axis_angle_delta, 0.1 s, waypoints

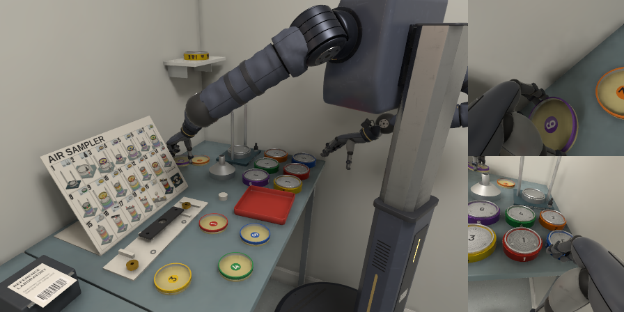R 213 -142 87, 12 37 -92, 99 -2 12, 96, tips 15 -12 123, 21 106 124, 4 106 125, -13 107 122, -28 104 102. L 643 298 65, 0 1 -100, -93 -37 0, 82, tips 15 0 125, 24 -97 126, 6 -97 125, -10 -41 57, -21 -41 52. Camera -404 827 572, 73 -56 -40, -61 -79 -1

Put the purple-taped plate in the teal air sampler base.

right position: 0.0 0.0 0.0; rotation: 0.18 -0.26 0.95 0.1; thumb: 0.0 0.0 0.0; index: 0.0 0.0 0.0; middle: 0.0 0.0 0.0; ring: 0.0 0.0 0.0
left position: -0.2 -2.8 4.0; rotation: -0.84 0.53 0.11 0.4; gripper: 6.8; thumb: 0.0 -1.4 0.1; index: -0.1 0.7 0.1; middle: 0.0 0.6 0.0; ring: 0.0 0.0 0.0; little: 0.0 -0.1 -0.1
